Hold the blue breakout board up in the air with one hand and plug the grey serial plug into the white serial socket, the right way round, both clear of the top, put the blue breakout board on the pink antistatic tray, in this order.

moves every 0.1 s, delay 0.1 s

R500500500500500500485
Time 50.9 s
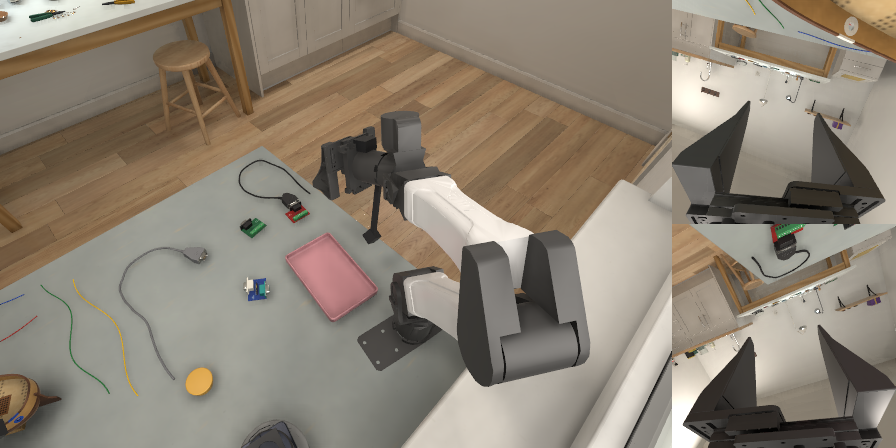C552 R493632387430536561429475434075 L364631307461541583410505456075

R499498498500497497500 L501499501498498497500
R497496496500492493500 L502497502495494491500
R493494493500488490500 L504495506492491487500
R489495489500486488500 L506494511490490485500
R485498483499485488500 L510496516490489484500
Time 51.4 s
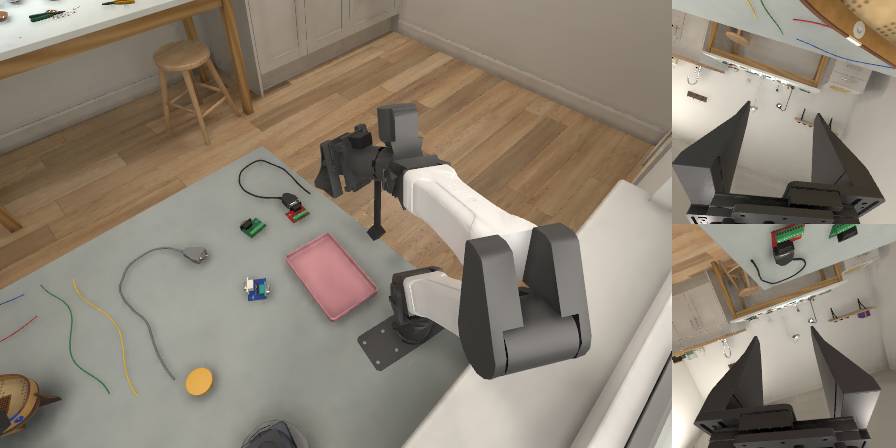C552 R491630385427544553435482426060 L365630308461552576416512448075

R483501479499485488500 L513498521490489484500
R480504475499485487500 L516500525490489484500
R477506473500485487500 L518502528490489484500
R475508470500485487500 L520503531490488484500
R474510469500485487500 L522505534490488484500
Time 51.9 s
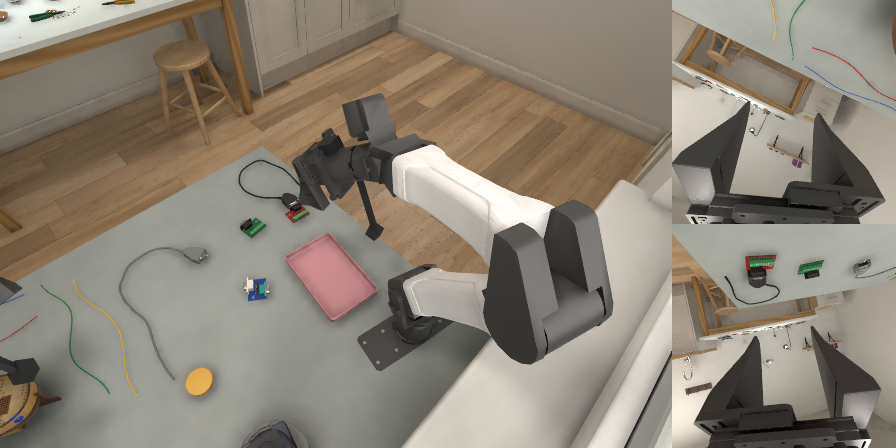C552 R483632375427557537449491414060 L371630317465570562428522434075

R474511467500485487500 L524506536490489484500
R472512465500485487500 L525508537490489484500
R472513464500485487500 L526509537490489483500
R472513464499486487500 L526510537490489483500
R473513465499486488500 L525511537490489484500
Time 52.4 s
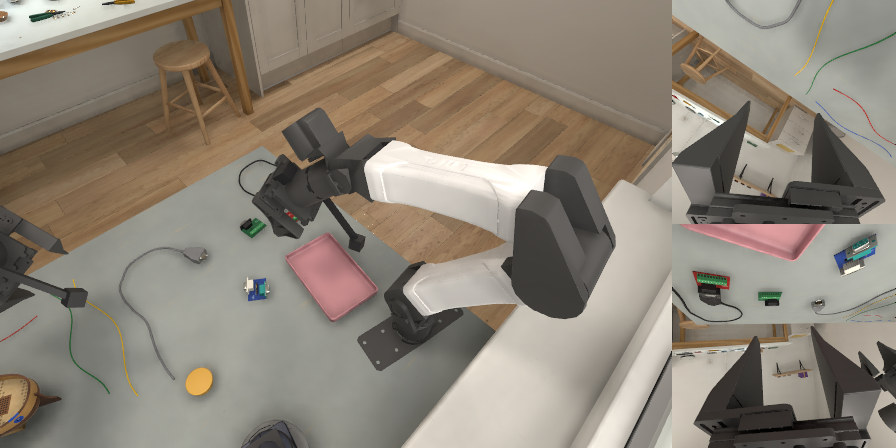C552 R471637360432570521469499405060 L382633332475586545446526420075

R475512467499486488500 L525512537490489484500
R477513469500486488500 L525513536490489484500
R479513471500487488500 L524514534490489483500
R481514473500487489500 L522515531489489483500
R483513477499488489500 L520515528489489483500
